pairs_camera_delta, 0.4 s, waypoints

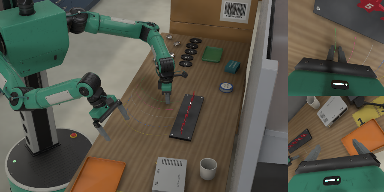R -104 121 1499, 46 78 43, -58 63 -52, 110. L 122 23 1980, 8 82 56, -10 57 -82, 13. Camera 2005, 0 -82 -57

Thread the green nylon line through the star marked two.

R: position x=+1 y=+1 z=+0 rotation rx=+0.0 ry=+0.0 rz=+0.0 | L: position x=+1 y=+2 z=+2 rotation rx=+0.1 ry=-0.1 rz=+0.2 grip=-13
